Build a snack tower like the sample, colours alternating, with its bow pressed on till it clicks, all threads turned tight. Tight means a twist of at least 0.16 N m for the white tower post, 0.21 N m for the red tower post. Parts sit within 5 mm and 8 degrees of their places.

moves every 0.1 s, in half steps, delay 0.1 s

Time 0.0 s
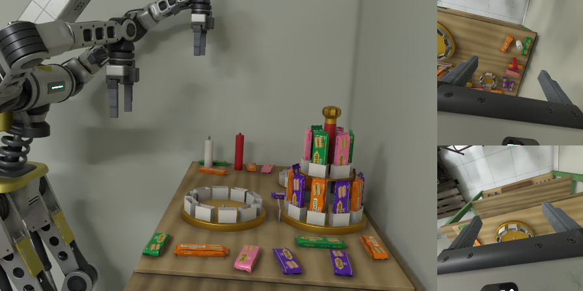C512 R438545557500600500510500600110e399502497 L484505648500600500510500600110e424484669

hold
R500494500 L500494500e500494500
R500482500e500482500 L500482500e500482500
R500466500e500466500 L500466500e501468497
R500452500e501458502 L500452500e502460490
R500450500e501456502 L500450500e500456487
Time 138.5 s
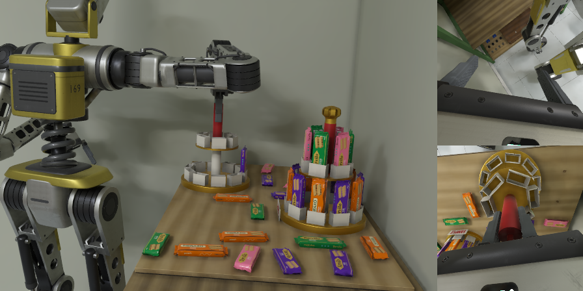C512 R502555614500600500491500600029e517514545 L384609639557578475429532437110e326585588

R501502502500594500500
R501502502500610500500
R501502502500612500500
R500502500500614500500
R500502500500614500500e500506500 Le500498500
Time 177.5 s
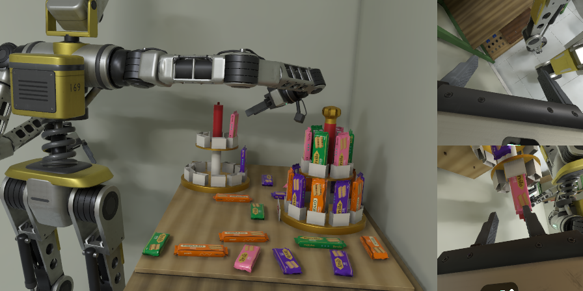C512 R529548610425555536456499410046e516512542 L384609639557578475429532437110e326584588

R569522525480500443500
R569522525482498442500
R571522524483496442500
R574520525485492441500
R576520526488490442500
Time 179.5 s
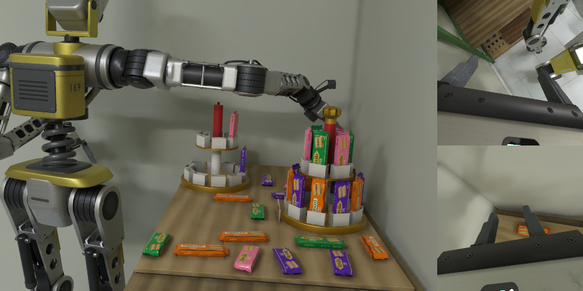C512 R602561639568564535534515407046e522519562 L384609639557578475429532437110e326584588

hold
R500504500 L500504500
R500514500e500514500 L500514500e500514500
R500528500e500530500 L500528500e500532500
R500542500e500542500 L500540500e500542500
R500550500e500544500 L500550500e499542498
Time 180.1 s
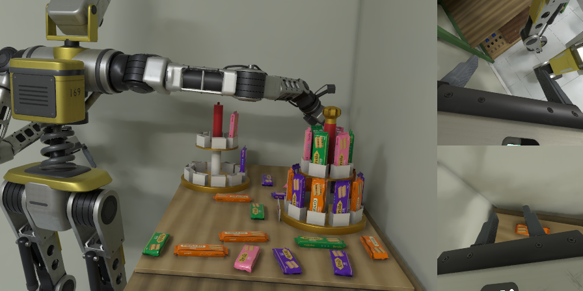C512 R602565639568564535533515407046e522522562 L384613639557578475429532437110e326587588

R500554500e501544502 L500554500e498540496
R501544502e500542500 L500546500e499540498
R500538500e500540500 L500538500e500540500
R500536500e500540500 L500536500e501540502
R499540498e500540500 L500538500e500540500
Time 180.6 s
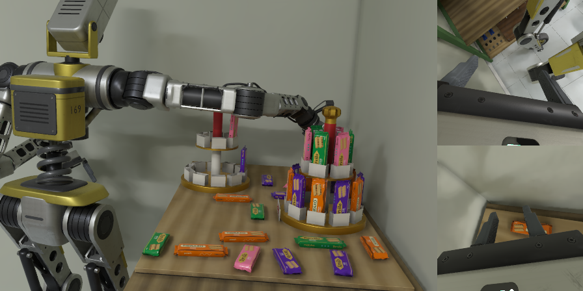C512 R602578639568564535533515407046e522534562 L384626639557578475429532437110e326598588

R500542500e500540500 L500540500e500540500
R502540499e500540500 L500540500e500540500
R500534500e500538500 L500536500e501540502
R500524500e499536498 L500524500e502540504
R500510500 L500510500e502524504
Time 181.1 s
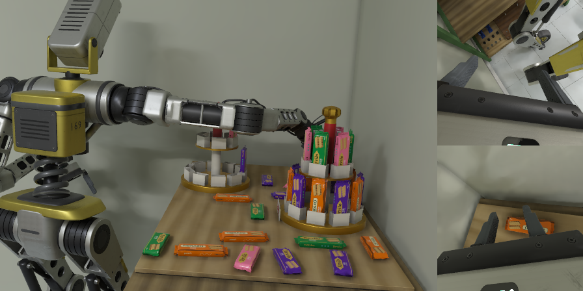C512 R602589639568564535533515407046e522545562 L384637639557578475429532437110e326610588

hold
hold
hold
hold
R503512501
R506522499
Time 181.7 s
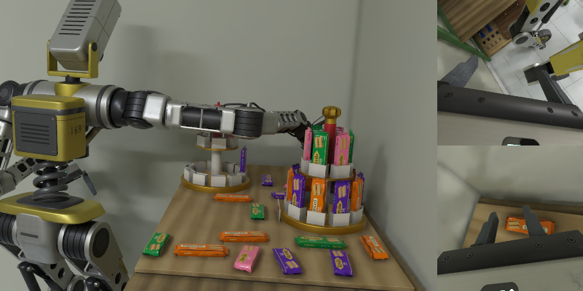C512 R602589639568564535533515407046e522547562 L384637639557578475429532437110e326613588

R511532499
R513536500502498499500
R509534500
R503526501
R500512500
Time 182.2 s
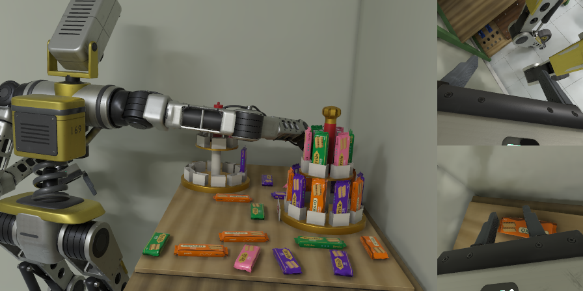C512 R605597639568563536534516407046e522550564 L384637639557578475429532437110e326613588

hold
hold
R500500500
R500502500
R500508500
R501512502
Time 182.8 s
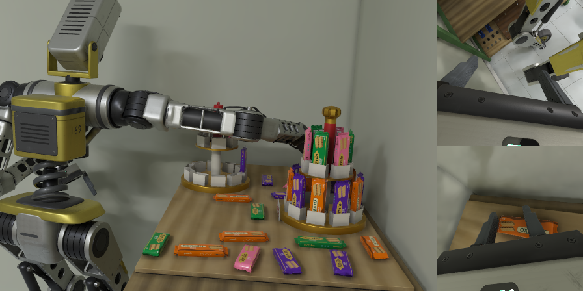C512 R605599639568563536534516407046e522550564 L384637639557578475429532437110e326613588

R501510502
R496506502
R482504500
R469504499
R464502499
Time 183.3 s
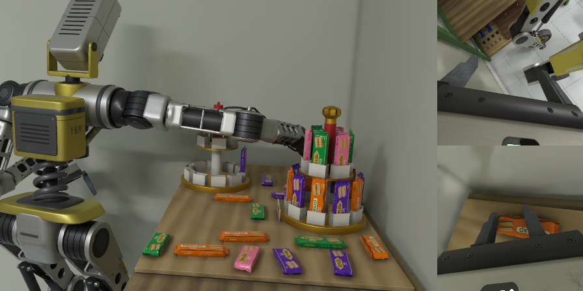C512 R603601640568563536534516407046e522550564 L384637639557578475429532437110e326613588

R467502500
R479502499
hold
hold
hold
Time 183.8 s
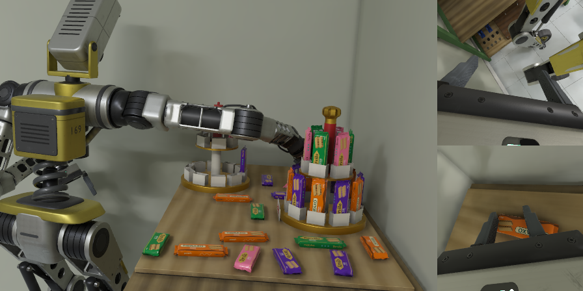C512 R596601639569563536534516407046e522548560 L384637639557578475429532437110e326613588

R500484500
R496466502498500501500
R481446498497500504500
R460436495494498507500
R430442491490498511500
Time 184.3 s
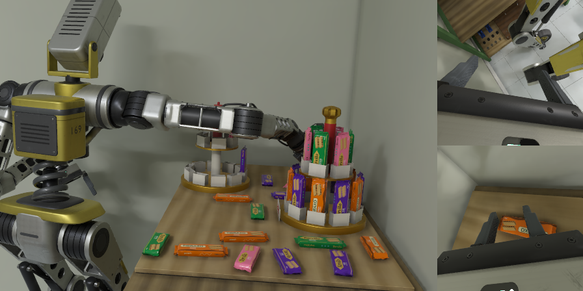C512 R595594639568564536534515407046e521547558 L384637639557578475429532437110e326613588

R404452490486496518500
R395456488485496520500
R392456487483496521500
R389456486484496523500
R390458488484496523500
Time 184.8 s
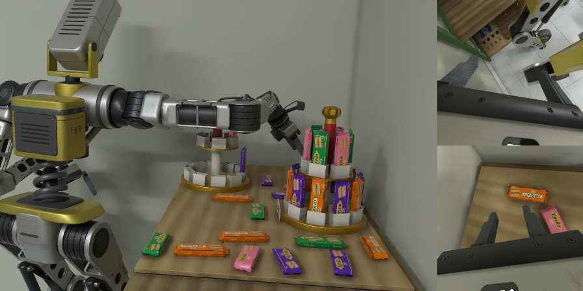C512 R570580636556578529535509407046e519541551 L384637639557578475429532437110e326613588

R396458487485496520500
R404462490487496519500
R428472492492496515500
R455482495494498510500
R479492499
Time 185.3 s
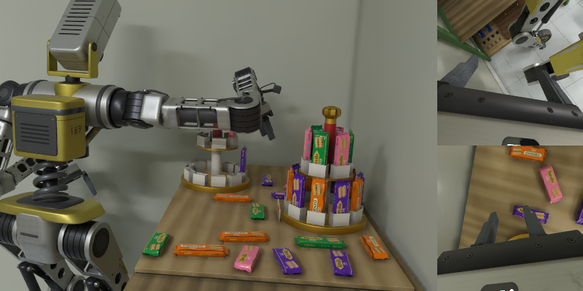C512 R544570633540589521538505408046e520541552 L384637639557578475429532437110e326613588

hold
hold
hold
B500500497
B500500487
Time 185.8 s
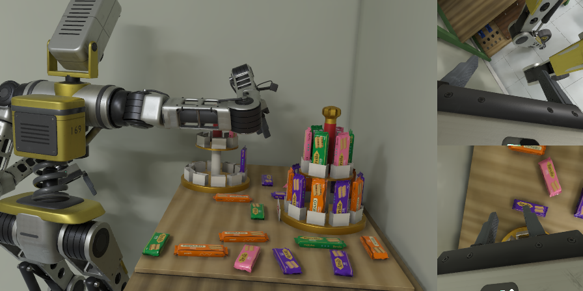C512 R541569633538590520538504408046e520541553 L384637639557578475429532437110e326613588

B500500473
R501500497 B500500458
R500500496 B500500447
B500500438
B500500432
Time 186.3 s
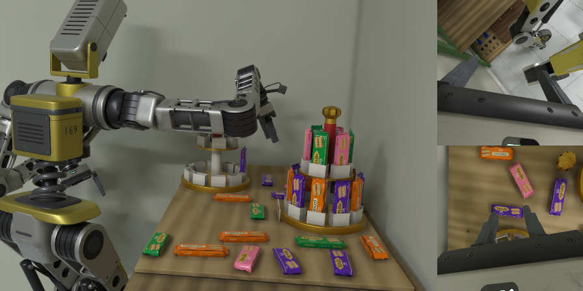C512 R547569610541590514524504403046e516541538 L393637639553578467421532448110e327613596

L502500499 B500500428
R502500499 B500500428
B500500431
R500500500 B500500438
B500500447
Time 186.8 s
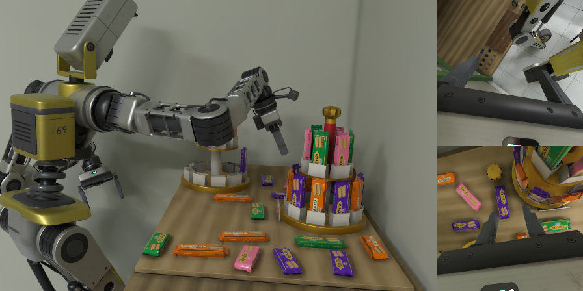C512 R550569568543590503498504400046e500541506 L409637637543578454410532471110e334613613

B500500458
R499500503 B500500471
L499500503 B500500485
R500500504
hold
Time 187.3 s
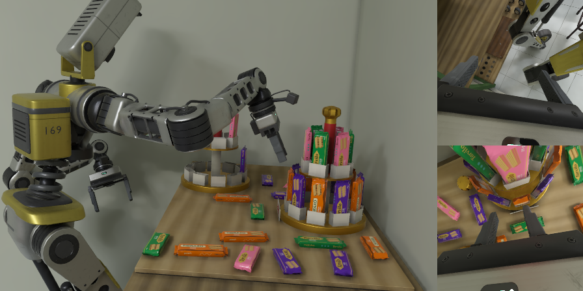C512 R547569550543590498486504401046e488541492 L415637635537578450407532482110e339613621

hold
hold
R499500498
R493502486500500504500
R484504466500498513500
R474512435498498523500
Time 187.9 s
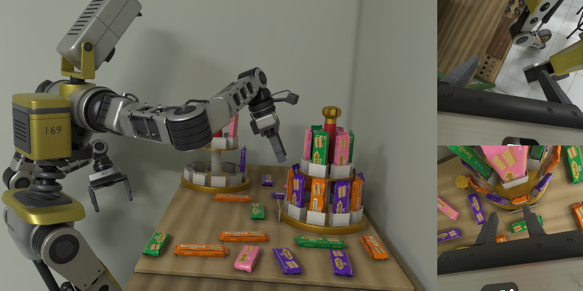C512 R546569548541591498486504401046e488541492 L415637635537578450407532482110e339613621

R469522411498498532500
R479536399497496537500
R497548395498494538500
R519558400500494533500
R539564409501494526500
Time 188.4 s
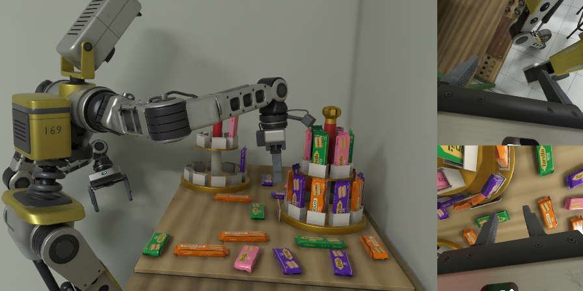C512 R542578523510599497490498401046e477536484 L415637635537578450407532482110e339613621

R559562419500494520500
R574558427502494513500
R583544436502494504500
R584532445
R570520460500496496500
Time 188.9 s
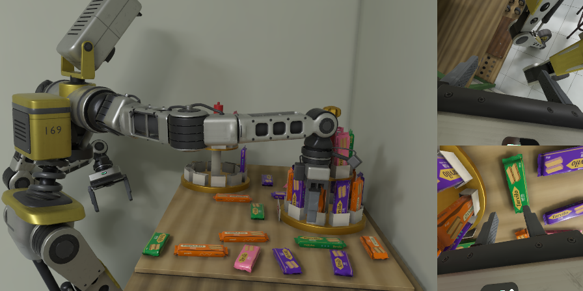C512 R560593502497600500495500400046e488542492 L415637635537578450407532482110e339613621

R551510476
R528500489497498495500
R513498498498500496500
hold
R502500504
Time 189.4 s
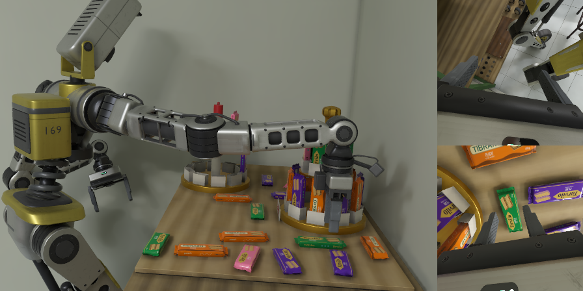C512 R569595497500600500496500400046e497547502 L415637635537578450407532482110e339613621

hold
hold
R500510500
R500522500
R501534502
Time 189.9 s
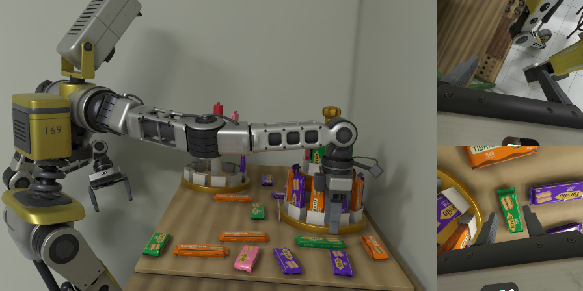C512 R569596497500600500496500400046e497547502 L415637635537578450407532482110e339613621

R501540502
R501538502
R500532500
R500518500
R500506500500498500500
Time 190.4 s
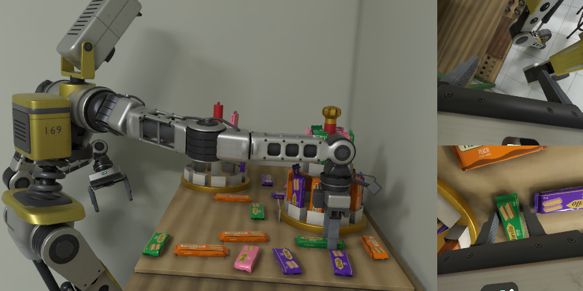C512 R569606497500600500496500400046e497549501 L415637635537578450407532482110e339613621

hold
hold
R500500500500500500497
R500500500500500500496
R500500500500500500497
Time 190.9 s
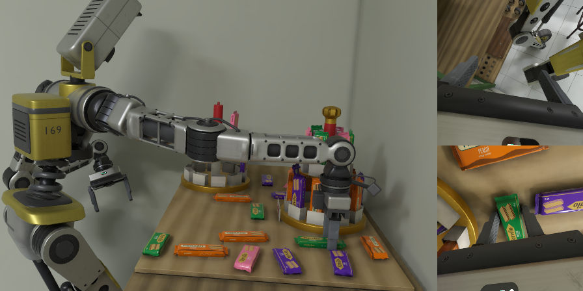C512 R569606497500600500497500400042e497550502 L415637635537578450407532482110e339613621

hold
R500500500500500500497
hold
R500500500500500500497
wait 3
R500494500
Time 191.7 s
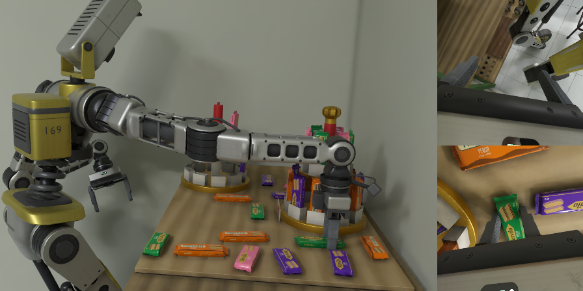C512 R569606497500600500497500400036e497550502 L415637635537578450407532482110e339613621

R500478500
R495456503501496497500
R481434507506486493500
R466424512513472490500
R451428523521456483500e427448430
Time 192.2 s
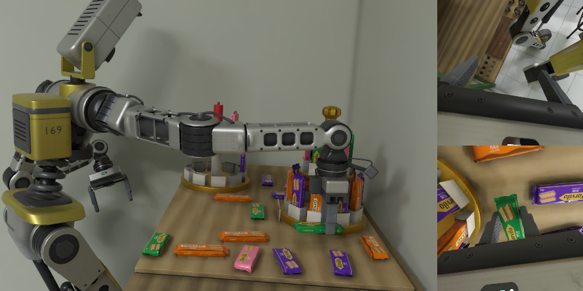C512 R566595498504600503505503400036e494546497 L415637635537578450407532482110e339613621

R438438538525448479500e409446430
R428444550527448478500e412458440
R428446558529448477500
R432448566530450479500
R431448570530452479500
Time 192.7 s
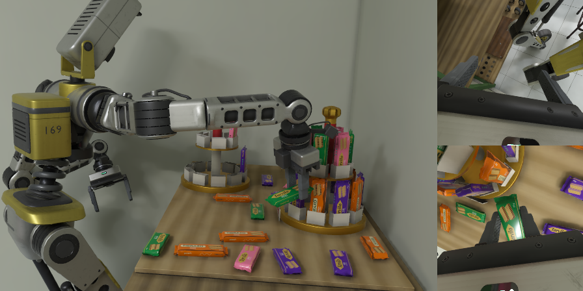C512 R549578511516594531551519416036e472534481 L415637635537578450407532482110e339612621

R430450577530456479500
R430450582533458480500
R434452585533460480500e460524486
R435452586533462480500e468530489
R436452588533466482500e476532491
